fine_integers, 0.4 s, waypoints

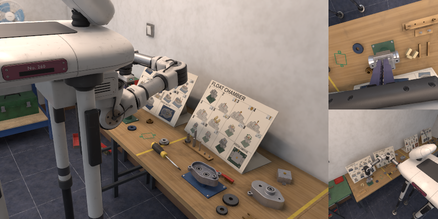R 549 403 149, 0 -1 -100, 0 100 -1, 4. Base. Camera -163 -848 753, 56 71 -43, 80 -60 6
54883,40324,14858,33,31404,-101,418,0,0,0

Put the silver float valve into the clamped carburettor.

54913,40353,13751,49,31343,-150,546,7,-24,-5
